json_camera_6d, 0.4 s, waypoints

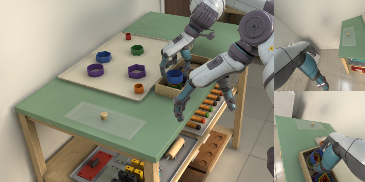R 151 -71 1480, 5 84 55, -99 12 -9, 40, tips 22 16 153, 22 97 155, 9 55 79. L 183 47 984, 6 84 55, 99 -12 8, 119, tips 22 14 152, 30 -130 154, 6 -130 154. Base. Camera 843, -6 -84 -54
{"right": {"position": [0.151, -0.071, 1.480], "rotation": [0.140, 0.536, -0.833, -0.989, 0.117, -0.091], "gripper": 0.040, "thumb": [0.022, 0.016, 0.153], "index": [0.022, 0.097, 0.155], "middle": [0.009, 0.055, 0.079]}, "left": {"position": [0.183, 0.047, 0.984], "rotation": [-0.133, -0.536, 0.834, 0.989, -0.124, 0.078], "gripper": 0.119, "thumb": [0.022, 0.014, 0.152], "index": [0.030, -0.130, 0.154], "middle": [0.006, -0.130, 0.154]}, "base": [0.000, 0.000, 0.000]}

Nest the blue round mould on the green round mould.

{"right": {"position": [0.151, -0.069, 1.481], "rotation": [0.143, 0.537, -0.832, -0.988, 0.128, -0.087], "gripper": 0.024, "thumb": [0.022, 0.025, 0.152], "index": [0.023, 0.088, 0.154], "middle": [0.009, 0.055, 0.079]}, "left": {"position": [0.183, 0.047, 0.984], "rotation": [-0.130, -0.537, 0.833, 0.990, -0.121, 0.076], "gripper": 0.119, "thumb": [0.022, 0.014, 0.152], "index": [0.030, -0.130, 0.154], "middle": [0.006, -0.130, 0.154]}, "base": [0.000, 0.000, 0.000]}
